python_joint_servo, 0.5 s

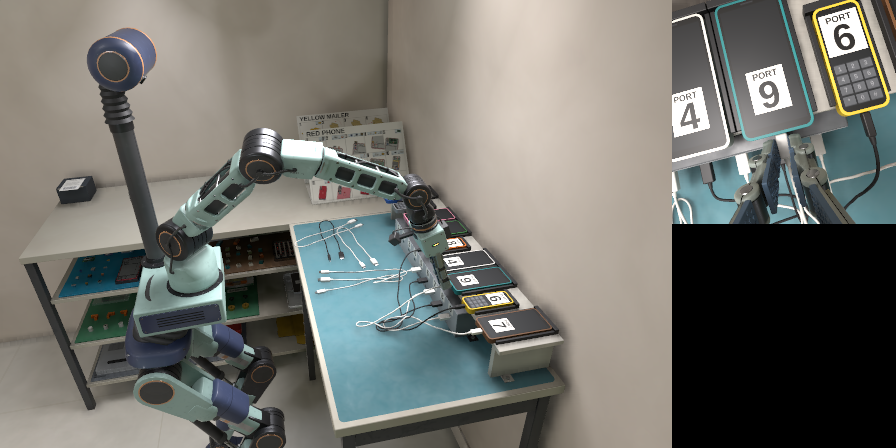R joints 41 43 34 79 -23 47 -2, 664 -201 132, 33 -1 -95, -4 -100 0, 12. Torso joints 291. Base. Camera 190 -1113 871, 18 85 -49, 97 -23 -4
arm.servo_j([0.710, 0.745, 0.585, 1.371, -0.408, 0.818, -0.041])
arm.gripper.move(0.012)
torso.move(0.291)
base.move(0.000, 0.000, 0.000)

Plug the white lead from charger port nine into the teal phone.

arm.servo_j([0.711, 0.743, 0.585, 1.375, -0.408, 0.811, -0.040])
arm.gripper.move(0.028)
